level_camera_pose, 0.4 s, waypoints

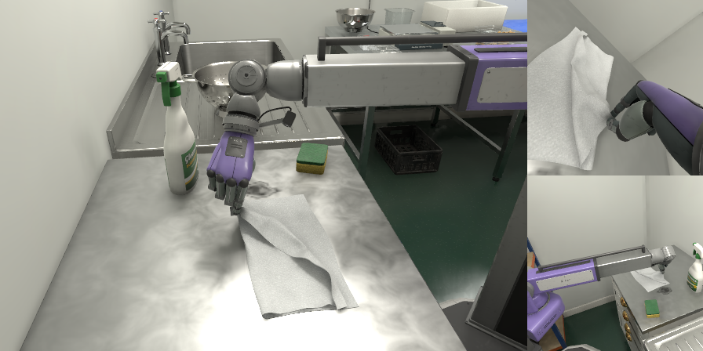R -55 435 599, -14 99 3, -11 2 -99, 0, tips 15 41 121, 17 56 121, 7 33 73, -8 29 66, -17 31 59. Camera 1379, -1 52 85, 100 1 0
R486609400486599503489502401000t500500500i500500500m500500500r500500500l500500500

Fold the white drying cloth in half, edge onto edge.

R489605402487599504480502402000t500505498i501494498r500501498l501500502
